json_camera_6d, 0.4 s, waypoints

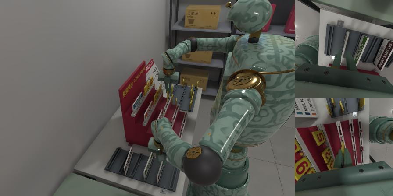R 125 -43 1080, 4 81 58, 95 15 -28, 5. L 65 291 843, 3 82 58, -94 -16 29, 16. Base. Camera 824, -3 -81 -58
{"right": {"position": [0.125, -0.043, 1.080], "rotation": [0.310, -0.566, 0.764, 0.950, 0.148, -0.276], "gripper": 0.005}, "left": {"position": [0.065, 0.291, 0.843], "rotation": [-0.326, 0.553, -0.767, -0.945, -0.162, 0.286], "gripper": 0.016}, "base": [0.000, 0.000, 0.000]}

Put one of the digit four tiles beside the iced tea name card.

{"right": {"position": [0.102, -0.009, 1.041], "rotation": [0.314, -0.559, 0.768, 0.949, 0.153, -0.277], "gripper": 0.000}, "left": {"position": [0.065, 0.290, 0.843], "rotation": [-0.333, 0.558, -0.760, -0.942, -0.168, 0.290], "gripper": 0.016}, "base": [0.000, 0.000, 0.000]}
